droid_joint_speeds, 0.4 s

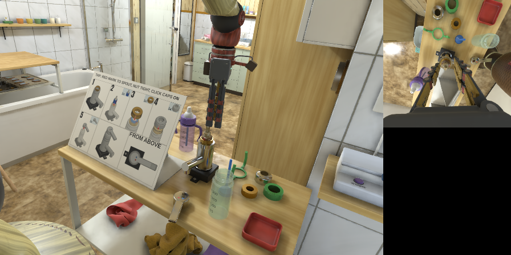R joints -24 14 26 82 0 57 -109, 591 247 215, 1 0 -100, -73 -69 0, 40. Torso joints 253. Camera 141 -273 503, 52 74 -43, 84 -54 8

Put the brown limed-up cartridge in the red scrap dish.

[-0.06, 0.07, 0.07, 0.02, 0.01, -0.16, 0.05, 0.70, 0.000]
